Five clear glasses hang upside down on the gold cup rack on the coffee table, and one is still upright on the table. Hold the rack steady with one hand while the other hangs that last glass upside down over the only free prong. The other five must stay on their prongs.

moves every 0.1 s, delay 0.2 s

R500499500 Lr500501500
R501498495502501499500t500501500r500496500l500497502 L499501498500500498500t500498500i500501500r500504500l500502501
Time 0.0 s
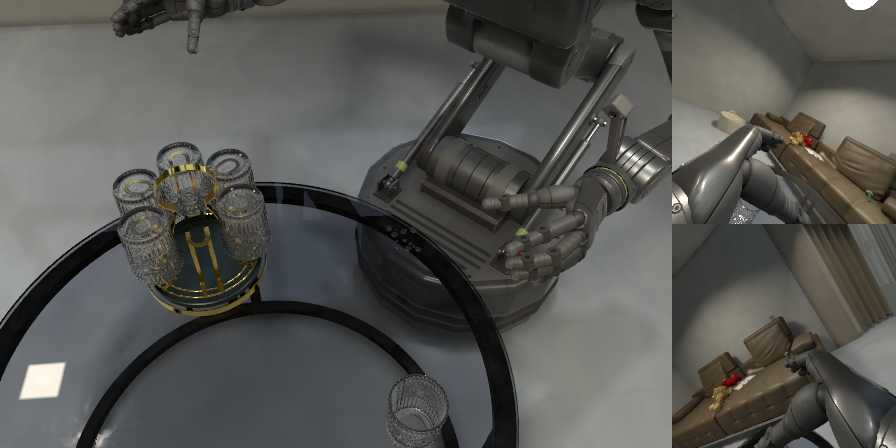C550 R432625444470521407406477525096t515488623i521606624m504606625r487607622l472604602e475629559 L550638361402519492499534594096t515512623i521394624m504394625r487393622l472396602e653655439

R502497488505502497500t500510503i500495502m500497501 L496503494501501494500t500490503i500505502m500503501
R500495479508502495500t500502501i500498501m500497500r500498500l500499501e475507472 L493506489502502491500t500498501i500502501m500503500r500502500
R497495470509502493500t500509502i500497501m500498500r500499500l500499500e477520459 L489508484502502488500
R495495464509501492500t500498500i500501500m500501500e481531447 L487509482502502487500
R493493457508499490500t500501500i499500500m500500499e480527438 L482510476502503485500
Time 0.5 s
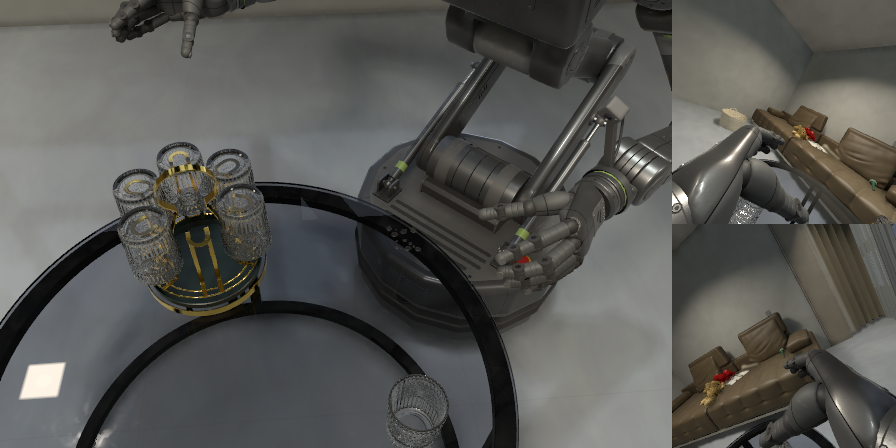C550 R432624439469528409406479526095t515493625i521603625m504604626r488603622l472602604e469630553 L548640359404527493502533595095t515506625i521397625m504396626r488397622l472398603e652656434

R490493451507496488500t500508502i500496501m500497500e476516434 L476514470502504483500
R489491447505493487500t500517503i500491502m500495500e476503437 L472514464502504482500
R489493449504490486500t500496499i501500500m500499500 L470517462502504481500
R492492456501488486500t500490498i500503499 L470516462502504481500
R495493464499486487500 L471517463502505481500
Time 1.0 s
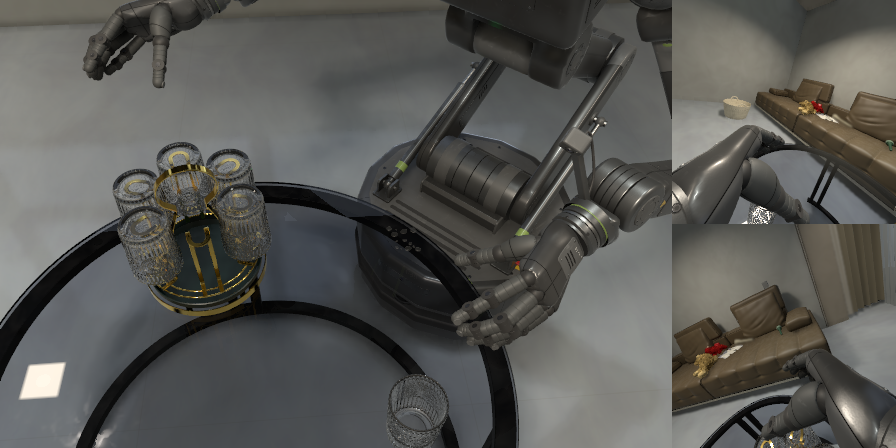C550 R428622414483547413402497518079t515505627i521597627m504601625r488603622l473598606e458641522 L537648344416555501518525595096t515509624i521398625m504397625r487397622l472398603e645658410

R499494472497485488500 L473519467502505482500
R501495478496485488500i500501500 L477521472501505482500
R503496483496485489500 L483523480501505482500
R505496487496485490500 L490524488501506482500
R508497490495484491500 L500526499500507482500
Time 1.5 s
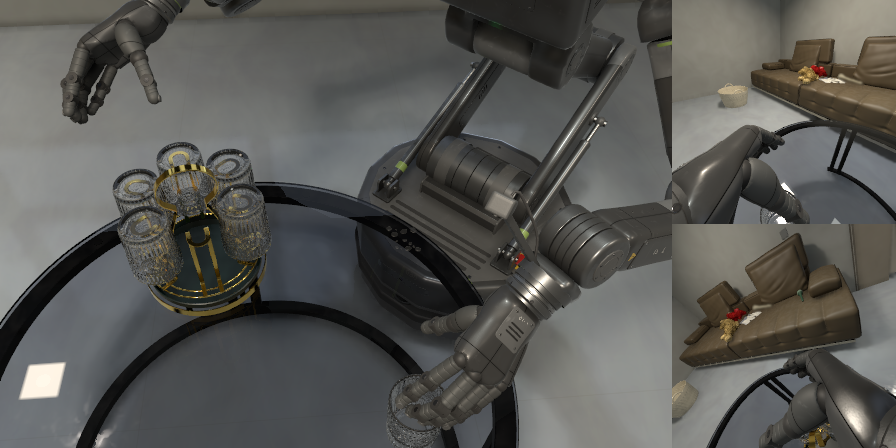C550 R429620396517546413402520492095t515492624i521602625m504602625r488603622l473598606e453637507 L524660326440579511533512594096t515509624i521398625m504397625r487397622l472398603e629651383

R509497492495484491500 L508529508499507483500
R508498495496486493500e497496501 L511528511499506486500
R507498497497489495500e497496501 L508523508499504490500
R504499499498494497500 L504514505499503494500
R502499500 L501505503499501498500
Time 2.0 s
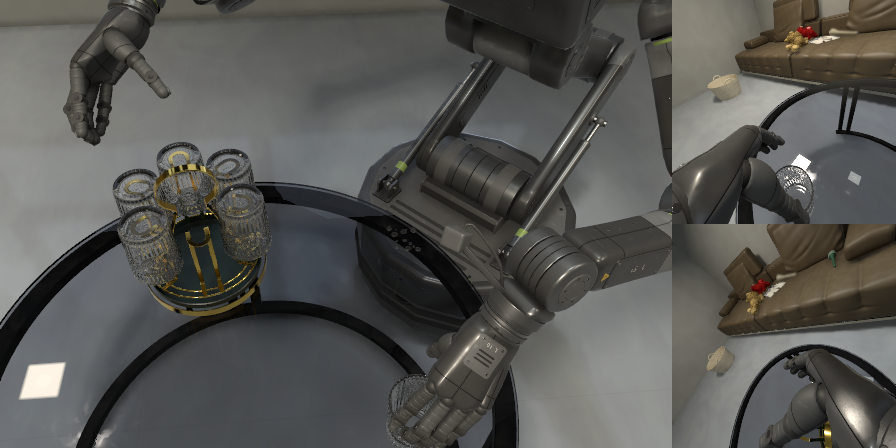C550 R434619392546535418412532464095t515492624i521602626m504602625r488603622l473598606e451635506 L526675327466593516545501589096t515509624i521398625m504397625r487397622l472398603e623647376

hold
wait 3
R501498501
L501498500
R501497501
hold
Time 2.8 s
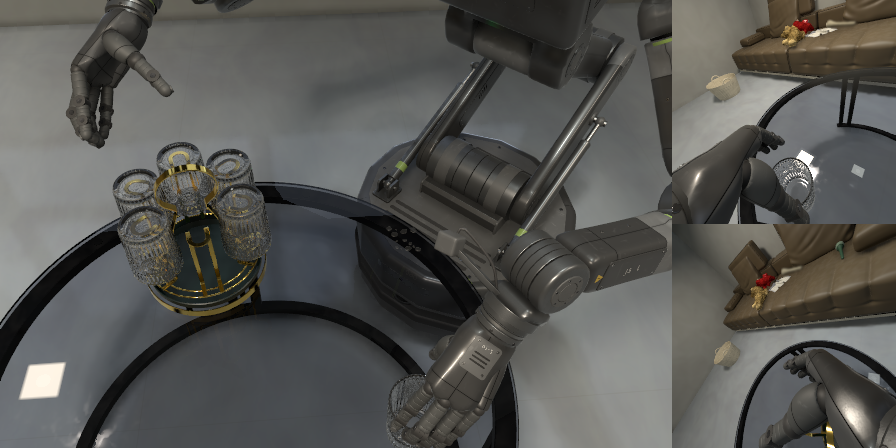C550 R435619391549533420414533461095t515492624i521602626m504602625r488603622l473598606e451635506 L527678328470594516546500589096t515509624i521398625m504397625r487397622l472398603e623647376

hold
hold
L500503501
L501508501
L501514501
L501518501
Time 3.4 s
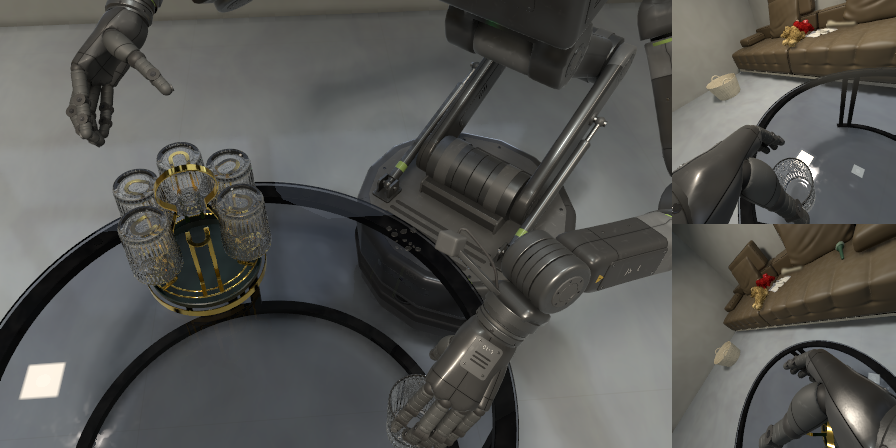C550 R435619392549533420414533461095t515492624i521602626m504602625r488603622l473598606e451635506 L527678328470594516546500589096t515509624i521398625m504397625r487397622l472398603e623647376

L501520501
L501520501t500497501i500501500m500503500r500503500
L501516500t500491500i500506500m500508500r500508500l500504502
L501512500t500488500i500509500m500512500r500512500l500507503
L501506501i500497499m500512500r500512500
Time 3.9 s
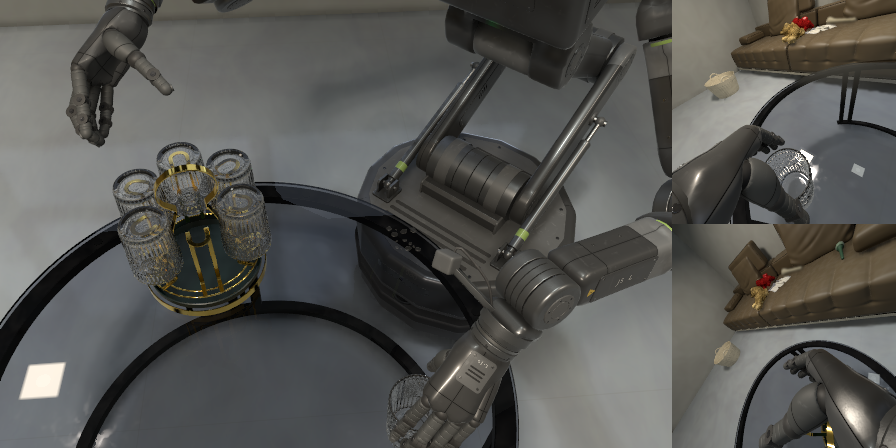C550 R435619392549533420414533461095t515492624i521602626m504602625r488603622l473598606e451635506 L527688328470594516546500589096t515509624i521399626m504397625r488397622l472398603e623650379

Lt500491500i500492499m500512500r500512500l500504502
Lt500496501i500502500m500499500r500502500l501505503
Lt500484501i500514501m500502500
Lt501471498i500520501m500505499
Lt501469496i500515500m500509499
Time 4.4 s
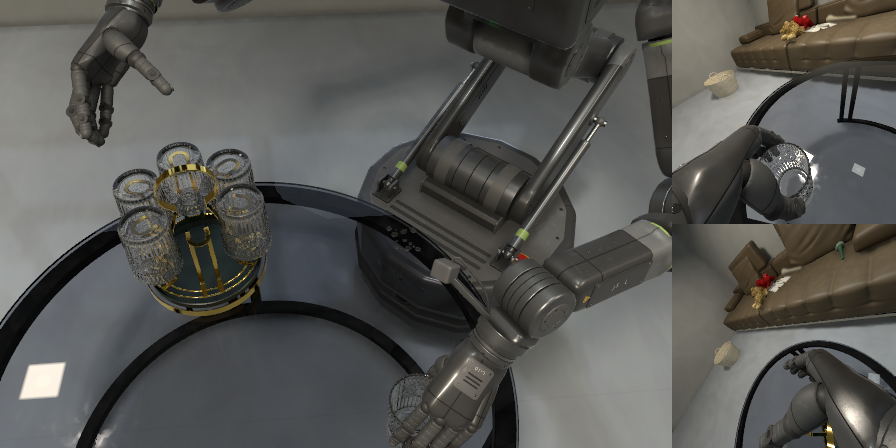C550 R435619392549533420414533461095t515492624i521602626m504602625r488603622l473598606e451635506 L528691328470594516546500589078t515497624i521399626m504410626r488414622l472405607e623651380

L500499500t501469496i499514501m500512499r500501500l500501500
R502499500499498499500 L500496500i499515501m500513499r500502500l500502501
R503500500499496498500 L500491500
R504500500498494497500 L500484501498502503500
R505498499497492497500 L500479501495504507500
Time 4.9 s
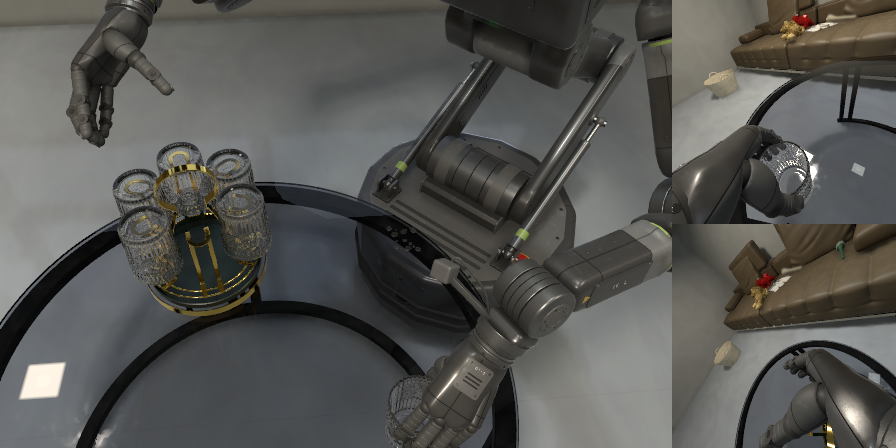C550 R435619391550533420415534460095t515492624i521602626m504602625r488603622l473598606e451635506 L527691328470594516546500589070t515492625i521407626m503408625r488411622l473410609e623651380

R507498499497490496500 L500479503492506511500
R507498499497490496500 L498478504491507514500
R507499499497490496500 L495479507490508515500
R508499498497489496500 L493479509490508515500
R507499498497489496500 L490479512490508515500
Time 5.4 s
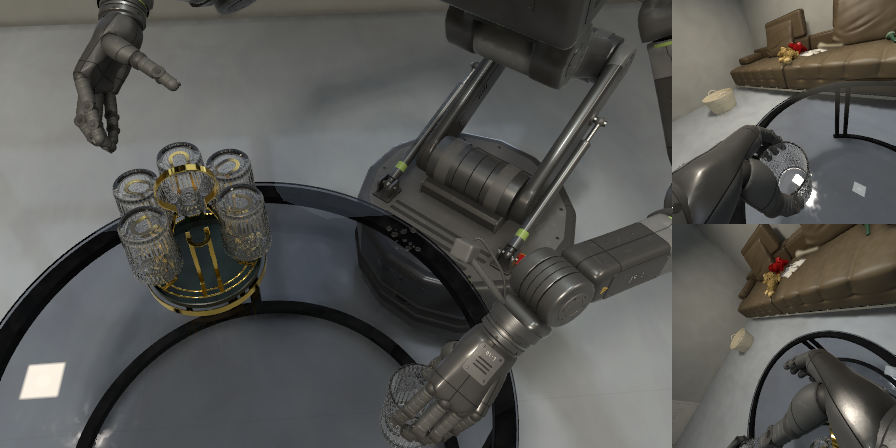C550 R438619391562527426423537448095t515492624i521602626m504602625r488603622l473598606e451635505 L527684329461591511551512585070t515493625i521407626m503408625r488412622l473411609e629650382

R507499499497490496500 L488478513490508516500
R507499499498490496500 L487478515490508516500
R507499499498490496500 L486478517491508516500
R507499498497489497500 L484477519491508516500
R507499498497489497500 L483476521490508516500
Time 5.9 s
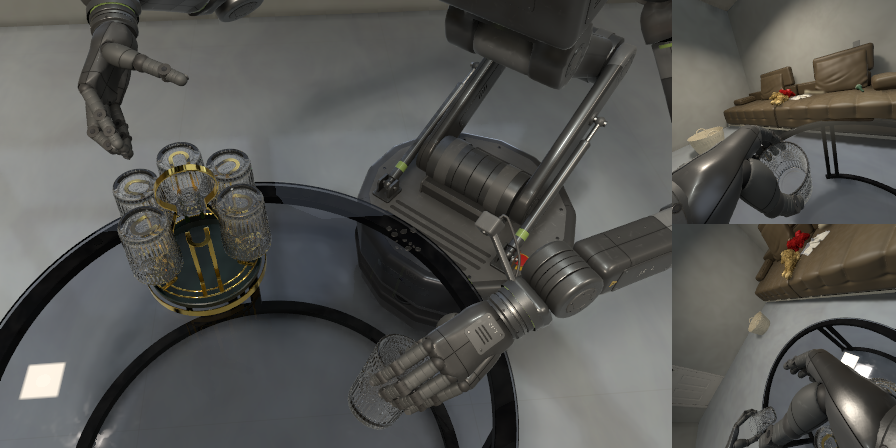C550 R442618390576518438436539433095t515492624i521602626m504602625r488603622l473598606e452636500 L521673333438579502555542572070t515493625i521407626m503408625r487412622l473411609e635650385

R507499498497490497500 L483476523490507516500
R506498499497490497500 L482475525490507516500
R506499498498489497500 L481475528490508516500
R506499498498489497500 L481475529490508516500
R506499497498489497500 L482476529490508516500
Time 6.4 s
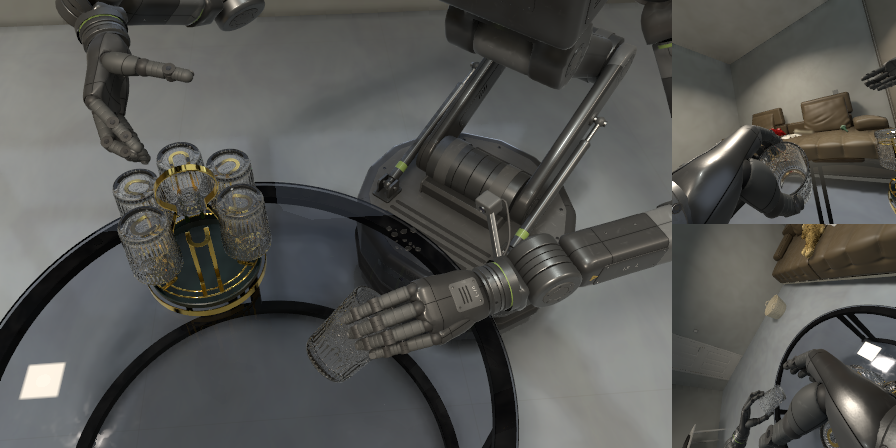C550 R446618390589510455455539420095t515492624i521602626m504602625r488603622l473598606e453636493 L510660345418557499548570553070t515493625i521408626m503408625r488412622l473411609e634650384

R506499497497490497500 L481475530490507516500
R506498497497490497500 L481474532490507516500
R505499497497489497500 L482475533490507516500
R504498497498489498500 L482474533490508517500
R505499496498489498500 L482475533490507516500
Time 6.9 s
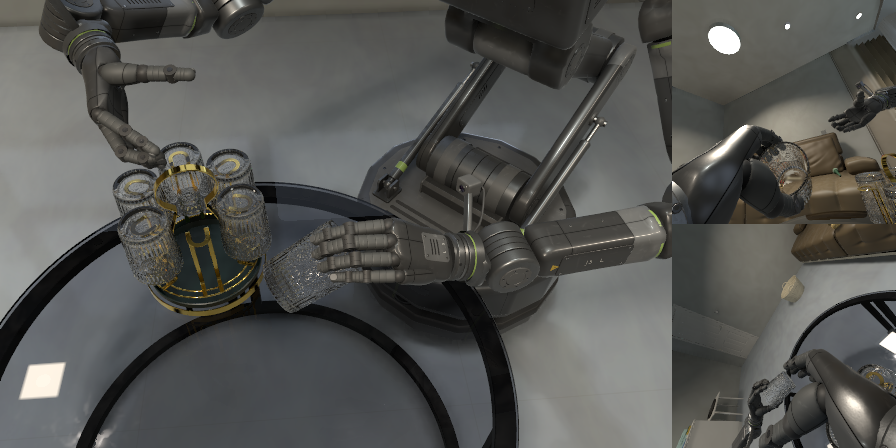C550 R449618389596503472473537411095t515492624i521602626m504602625r488603622l473598606e453634484 L499647360405532502531589533070t515493625i521408626m503408625r488412622l473411609e627651382

R505499496498489498500 L482474533490507516500
R505499495497489497500 L483474532490507516500
R504498495497489498500 L483473531489507516500
R503498494498490498500 L483474529489506516500
R503498495498491498500 L484477525491506515500
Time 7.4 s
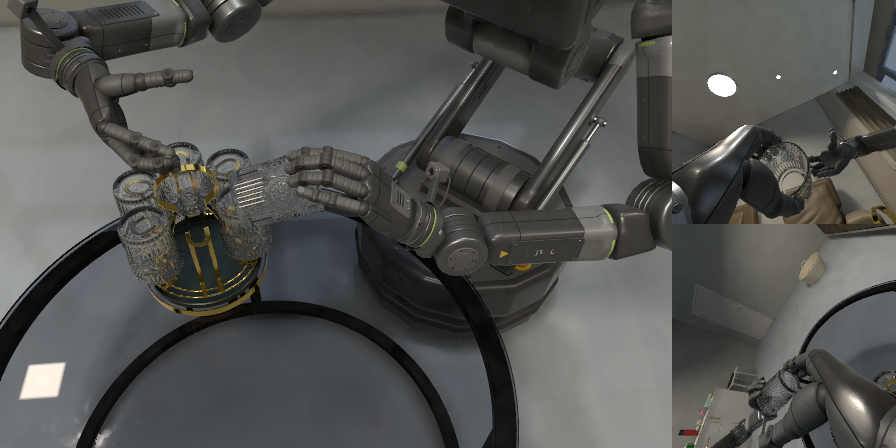C550 R451618387600497492494534406096t515492624i521602626m504602625r488603622l473598606e454629473 L489633377401506511507599513070t515493625i521408626m503409625r488412622l473411609e614654381

R504499496498492499500 L488482520493505512500m502512499
R503498498499495500500 L493488512495503507500
R502498500500498500500 L498493505
L500497501
hold
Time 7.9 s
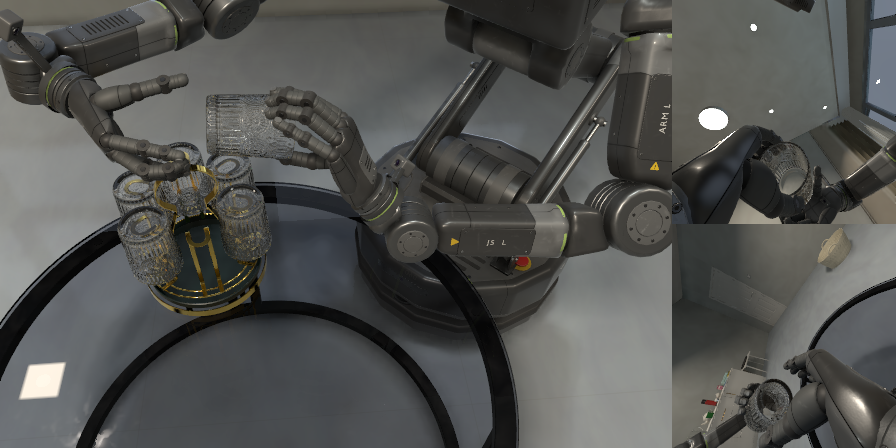C550 R452617385600494507508531405096t515492624i521602626m504602625r488603622l473598606e455620462 L482623388403487520487599498070t516493625i521408626m504409625r488412622l473411609e600653380

hold
R505499501 L501498500500500501500
R510499502
R516500502 Lt500470495
R519500503
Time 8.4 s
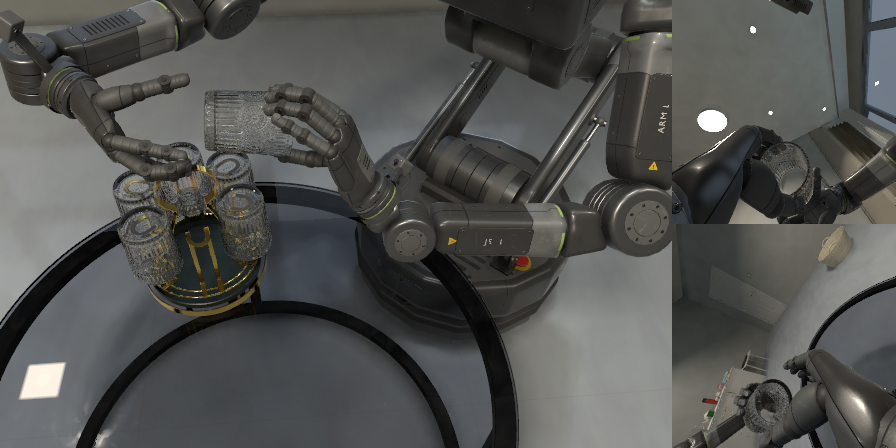C550 R453618385600494508509531405096t515492624i521602626m504602625r488603622l473598606e455620462 L481622388403486521486599497070t516493625i521408626m504409625r488412622l473411609e600653380

R521501503499501501500
R521501503t500503500m500497500r500498500l500496502
R518501502t500509500i500494500m500491500r500492500l500491504
R512500502t500512500i500490500m500488500r500488500l500488503
R507499501t500512500i500490499m500488500r500488500l500492502
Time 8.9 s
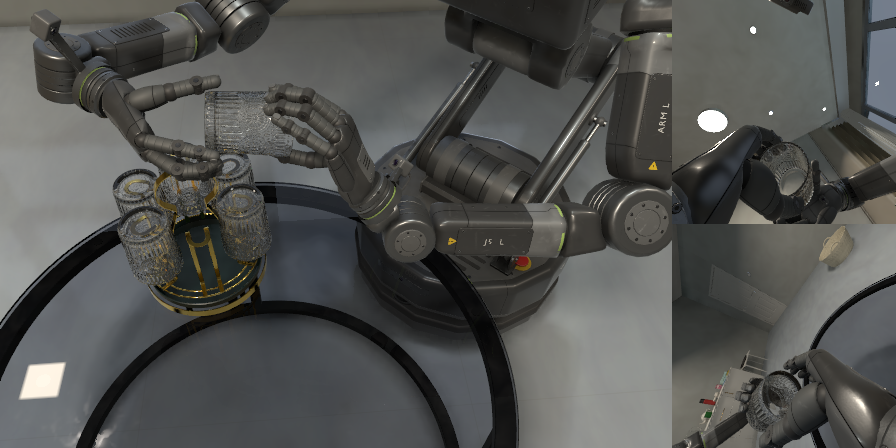C550 R462618386600495507508530405095t515492624i521602626m504602625r488602622l473597606e457631468 L481622388403486521485599497070t515494624i521408626m504409625r488412622l473411609e600653380

Rt500511500i500491499m500488500r500488500l500496500
Rt500506500i500490500m500499500r500495500l500499500
Rt501500500i500499500m500502500r500495500
Rt501512500i500495501m500497500
Rt501525498i500488500m500493500
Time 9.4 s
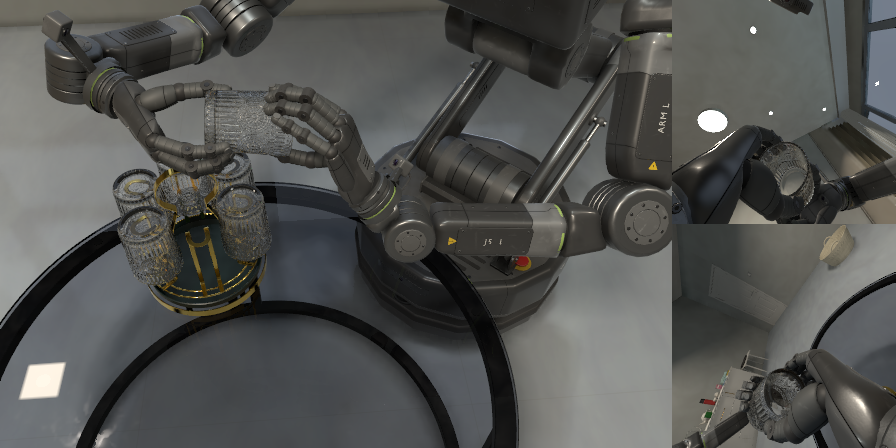C550 R465619387600495507508530405068t515506624i521588625m504589625r488585622l473585609e458633470 L481622389403486521485599497070t515494624i521408626m505409625r488412622l473411609e600653380

Rt502534495i500482499m500489499
Ri499481499
Ri499480499m500488499r500499500l500499500
hold
Rt501531494
Lt500484500i499507501m500506500
Lt501500500i500501500m500501500
Lt500501500i500499500m500499500r500499500l500499500
Rm501488498r500496499 Lt500501500i500498500m500498500r500498500l500498499
Lt500501500i500497500m500497500r500497500l500497499
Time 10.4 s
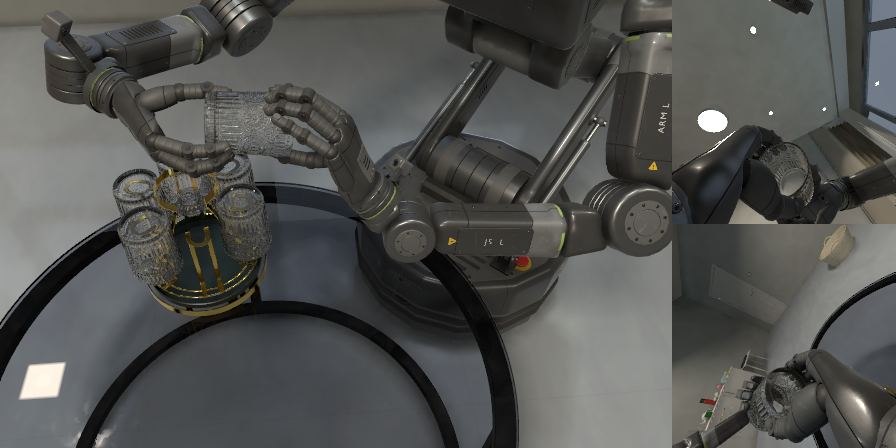C550 R465619387600495507508530405064t515510625i521589625m503589625r488583622l473584609e458633470 L481622388403486521485599497072t515495624i521408626m504409625r488412622l473411609e600653380

Rt502529495i500481499 Lt500501500i500497500m500496500r500496500l500496499
Lt500510500i500492500m500492500r500490500l500493497
Ri499482499m501489499r500498500 Lt500511499i500492499r500490500l500492497
Rt501528496r500499500 Lt500510499i500496499m500496500l499493497
Ri499483499 Lt500503500i499501500l499494497
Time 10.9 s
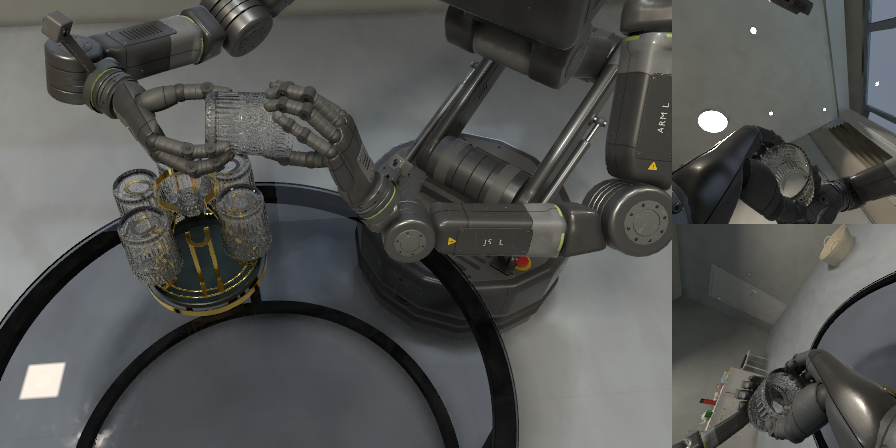C550 R465619387600495507508530405064t515509625i521588626m504589625r487582621l473584609e458633470 L481622388403486521485599497082t515501624i522402626m504404625r487407622l473408608e600653380

Rr500498500 L504500501t500499501l499496498
Rt503528496 L511501502t500495501i500495498r500502500l499498499
R501498500499500502500 L521502503t500489502i500497499m500502500r500503500l499499500
R500499500498499505500 L529503504t500483502i500502500m500504500r500499500l499496498
R499500499495497509500t503529495 L529504504496500498500t500479502i500505501m500506500r500498500
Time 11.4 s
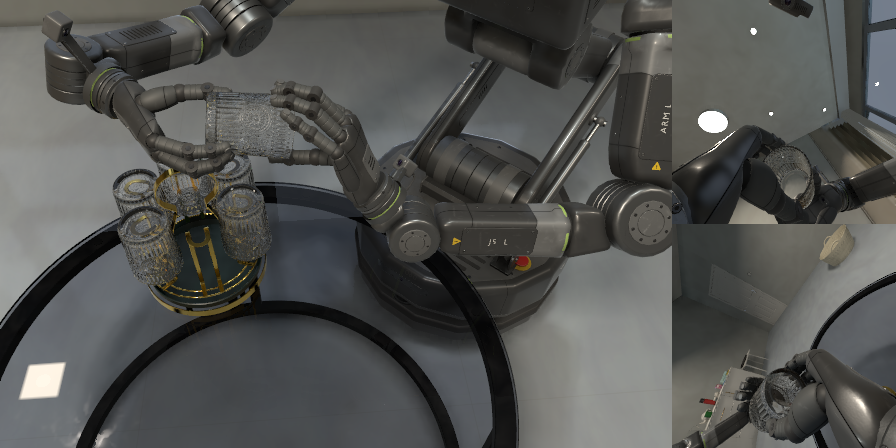C550 R465619387600495507508530405065t514509625i521588625m504589625r487582621l473584609e458633470 L484622389403486521485599497091t515507625i521402626m504400625r487401622l473404606e601654380

R498502499493495513500 L522503504489499496500t500506499i500497499m500499500
R497502498492494516500 L513503505483498494500t500506498i500494498m500504500r500507500l500505502
R497503499492494517500t503531495i499481499 L506504506482498493500t500503498i501499498m500509500r500512500l500505503
R497503499492494517500 L501506508481499492500t500494499m500512500r500512500
R498503500492494517500 L497508509481499492500t500491500i500503498m500512500r500512500l501506503
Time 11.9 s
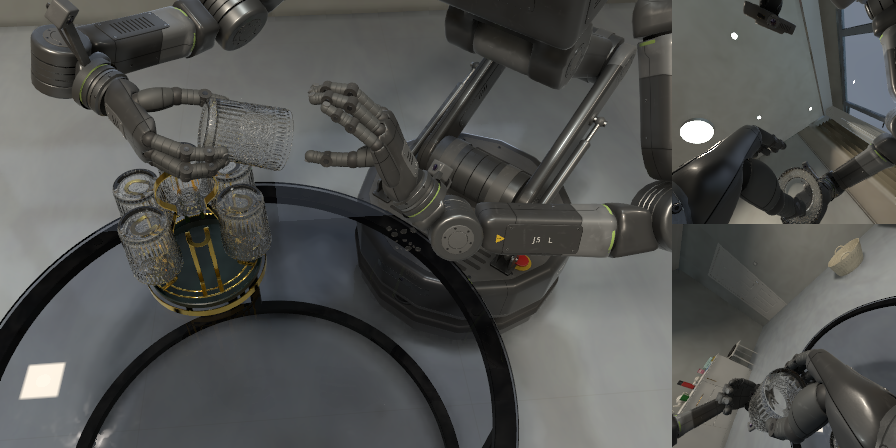C550 R463621386598517513509522403065t514509624i521588625m504589625r487582621l473584609e457628466 L495625391402496520492598480079t515499625i520406627m504405625r487403622l472403606e615650377

R498503500492494517500 L492509510481498493500t500490500i500505499m500512500r500512500l501511502
R498504500492494517500t503530495i500482499 L488510510482498493500t500490500i500509499m500512500r500512500l500515502
R497504499492494517500 L485511511482499493500t500491500i500510500m500512500r500512500l500513500
R496504499492493517500 L483512512482499493500t500491500i500511500m500505500r500505500l500511500
R496504499492493517500 L480514512482499492500t500491500i500512500m500504500r500505500l500505500
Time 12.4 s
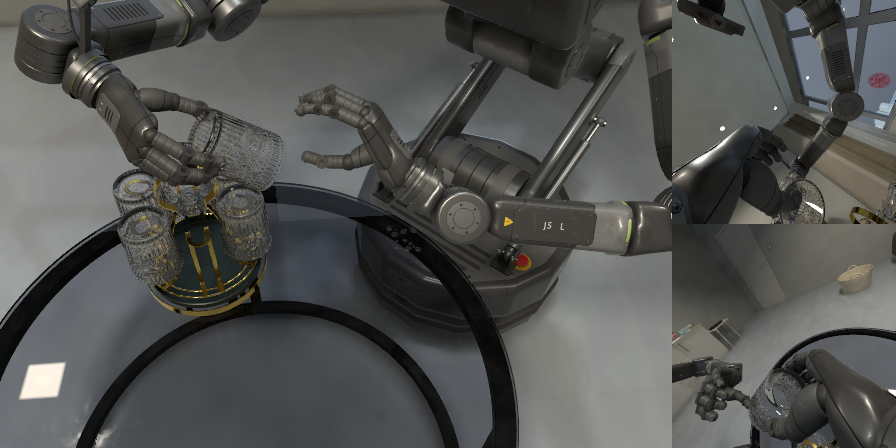C550 R461625385586548519516511402065t514509625i521588625m504589625r487582621l473584609e455622464 L491631395402516515507586449051t515485625i521414625m504424625r487423622l472418609e616643370

R496505498492493517500t503529495i499483499 L478514512481499492500t500497500i500512500r500503500l500505500
R495505497492493516500e497490498 L476514512481499493500t500497500i500506500
R494505497493493516500 L475514512482499493500t500498500i500501500
R493505497493493517500 L474513512482499493500t500491498i500502499m500503499
R493506496493492517500 L474513511481499492500t500499500i500502500m500501500
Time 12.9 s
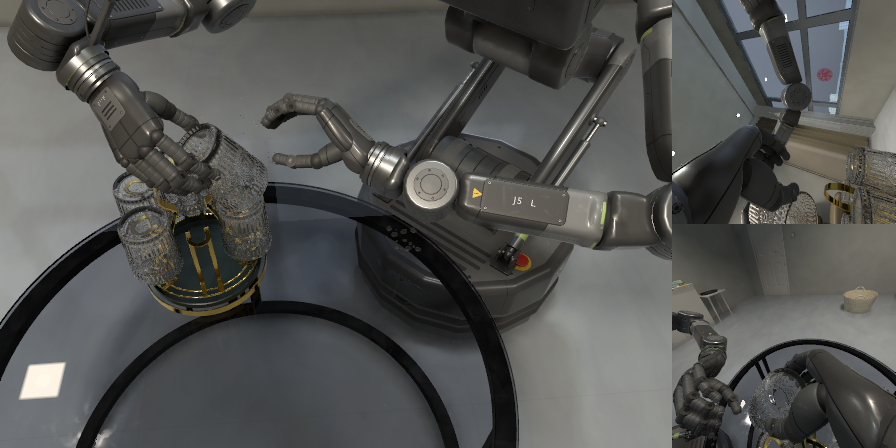C550 R458630384565573520526502404065t515509624i521588625m504589625r487582621l473584609e454618462 L479640401406533505518563425033t515477625i521429626m504430625r487430622l472428609e605634362

R493506495492492516500 L475513510481499492500t500501500
R494507495492492516500t503528496m501490499 L476513508482499493500
R494507495493491516500 L477512507482500493500
R495507495493491516500 L478511505481500493500
R497506497494492513500t502528496r501499500 L482509502484500494500
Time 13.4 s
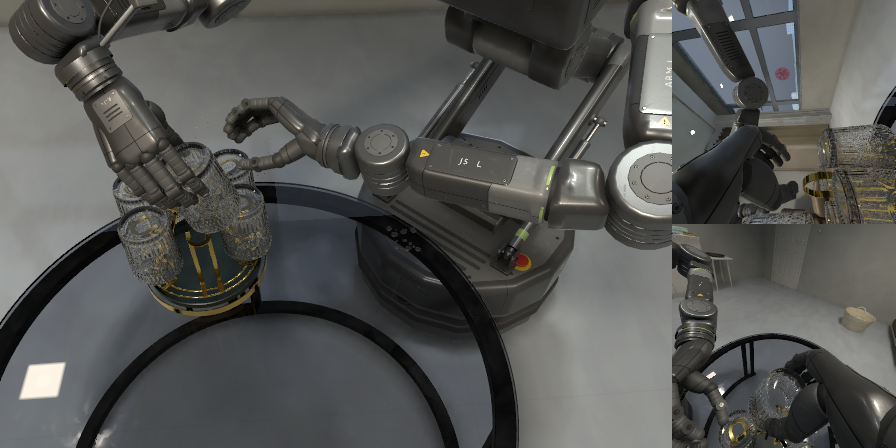C550 R453635381538591516540499408065t515509625i521588625m504589625r487582621l473584609e453615462 L465648405411545490526532409029t515475625i521431626m504431625r487430622l472428609e586618357

R499506499495494510500 L486507500489500496500
R501504500497496506500 L492504499494500498500
L497501500
hold
Rt501529495
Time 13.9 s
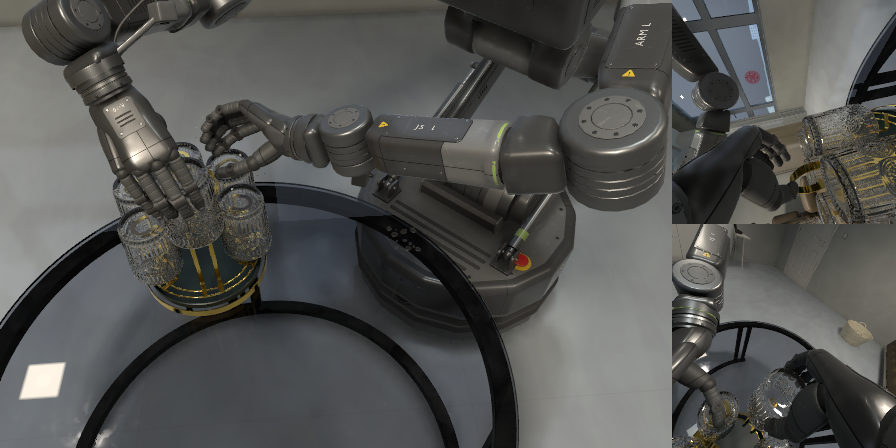C550 R450639379519597511550500413065t516509625i521588625m504589625r488582621l473584609e453616462 L458652404415548480528511405029t515476625i521431626m504431625r487430622l472428609e570603358

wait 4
R501497501 L502498500
hold
hold
L501499501
hold
